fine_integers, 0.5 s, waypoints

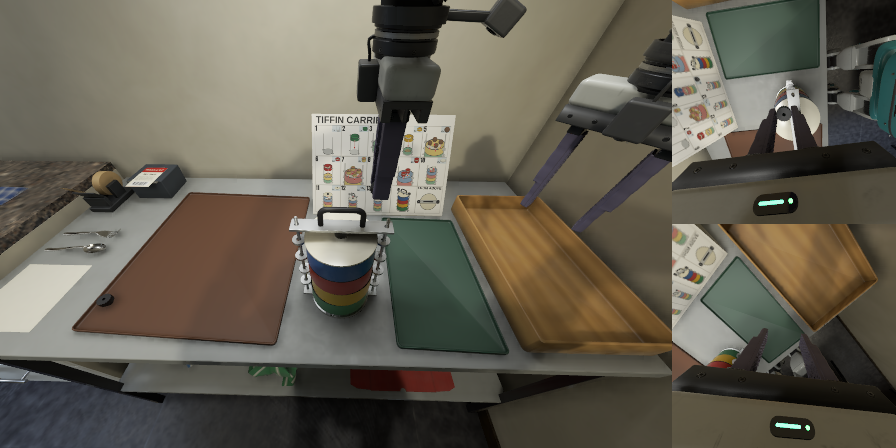R 412 -340 273, 0 0 -100, -80 -60 0, 60. L 444 -70 297, 0 0 -100, -100 4 0, 27. Base. Head 0 45. Camera 151 0 502, 71 0 -71, 0 -100 0
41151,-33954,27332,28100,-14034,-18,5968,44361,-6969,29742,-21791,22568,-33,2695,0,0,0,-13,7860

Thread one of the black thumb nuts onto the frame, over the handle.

41093,-33942,27385,28106,-14037,-8,5968,42018,-8739,28101,-24221,20004,-64,2103,1,0,4,33,7792
